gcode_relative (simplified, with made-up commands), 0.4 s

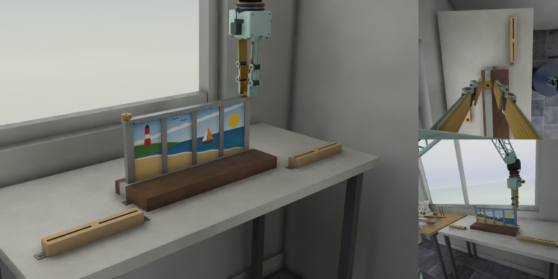R 885 -219 247, 0 0 -100, -98 18 0, 37. Base. Camera -198 885 567, 72 -62 -31, -65 -76 1

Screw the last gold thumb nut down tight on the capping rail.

G91 G1 X-0.1 Y0.0 Z-0.4 A0.0 B-0.1 C34.6 S36.8
